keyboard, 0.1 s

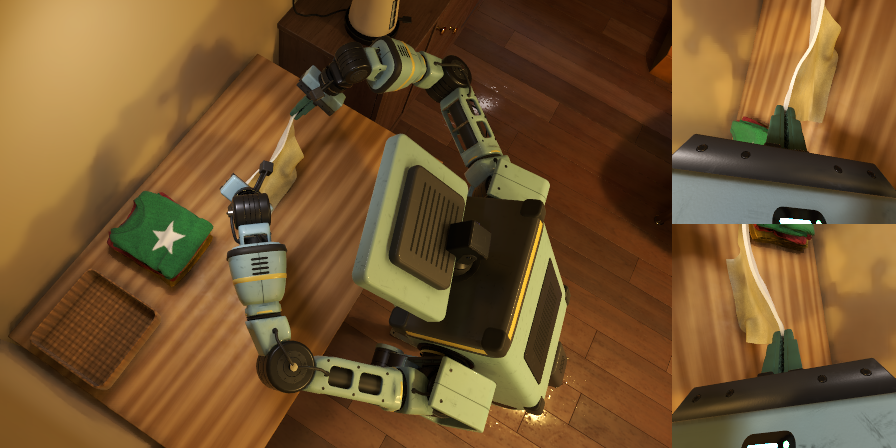R 16 1166 765, -59 79 -17, -76 -48 43, 3. L -105 1166 546, -17 78 60, 76 49 -43, 3. Base. Camera 1412, 9 92 37, 100 -10 0

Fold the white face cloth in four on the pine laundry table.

R> a3 f3 w3 L> a3 f3 w2 x3
